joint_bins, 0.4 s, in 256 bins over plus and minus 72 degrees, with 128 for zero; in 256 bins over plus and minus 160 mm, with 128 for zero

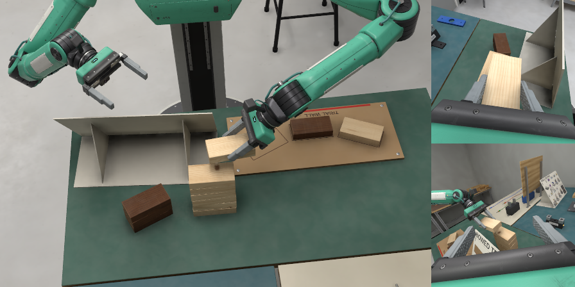R joints 17 42 -6 140 -116 52 5, 506 -164 370, 66 74 -14, 74 -67 -4, 110. L joints 85 48 -94 105 -67 41 -39, 597 85 226, 12 -74 -66, -99 -15 -1, 60. Torso joints 670. Base. Camera 1594 70 1516, -62 -1 -79, 5 100 -5

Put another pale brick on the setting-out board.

129 128 128 128 128 129 129 255 129 149 118 150 114 116 141 111 126 128 128 128
